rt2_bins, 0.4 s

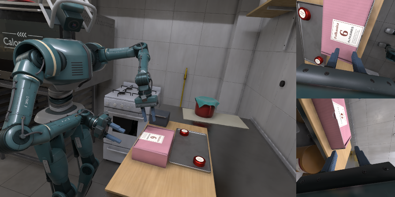R 403 -132 105, 97 -2 -26, 26 -1 97, 51. L 504 6 155, 28 -1 -96, -96 2 -28, 36. Base. Camera 672 -794 529, -22 93 -31, 96 26 10

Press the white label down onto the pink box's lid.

0 121 84 148 128 129 127 47 111 188 156 127 129 128 62 128 128 128
